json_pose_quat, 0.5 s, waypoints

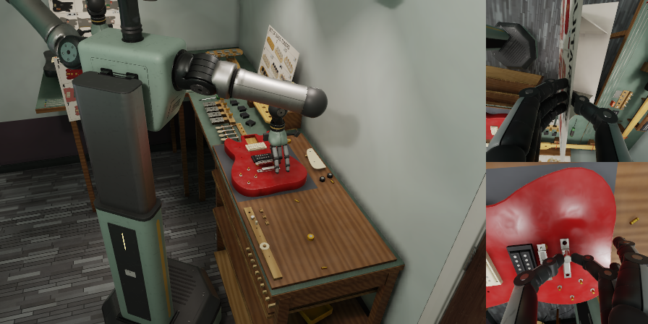R 342 -424 104, -6 -5 -100, -81 -58 7, 8, tips 0 -13 144, 23 78 145, 0 13 146, -23 78 145. L 433 413 402, 6 5 -100, 72 69 8, 0, tips 0 9 144, 23 -6 146, 0 -6 146, -23 -6 146. Base. Camera -1059 -747 1122, 77 26 -59, 33 -94 2
{"right": {"position": [0.342, -0.424, 0.104], "rotation": [0.033, 0.888, -0.459, -0.014], "gripper": 0.008, "thumb": [0.000, -0.013, 0.144], "index": [0.023, 0.078, 0.145], "middle": [0.000, 0.013, 0.146], "ring": [-0.023, 0.078, 0.145]}, "left": {"position": [0.433, 0.413, 0.402], "rotation": [0.015, 0.389, 0.920, 0.035], "gripper": 0.000, "thumb": [0.000, 0.009, 0.144], "index": [0.023, -0.006, 0.146], "middle": [0.000, -0.006, 0.146], "ring": [-0.023, -0.006, 0.146]}, "base": [0.000, 0.000, 0.000]}

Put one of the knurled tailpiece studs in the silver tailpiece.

{"right": {"position": [0.347, -0.429, 0.102], "rotation": [0.033, 0.887, -0.459, -0.013], "gripper": 0.000, "thumb": [0.000, -0.002, 0.139], "middle": [0.000, -0.005, 0.138], "ring": [-0.023, 0.079, 0.144]}, "left": {"position": [0.434, 0.413, 0.402], "rotation": [0.016, 0.389, 0.920, 0.035], "thumb": [0.000, -0.013, 0.131], "index": [0.023, 0.008, 0.138], "middle": [0.000, 0.007, 0.139], "ring": [-0.023, 0.008, 0.139]}}
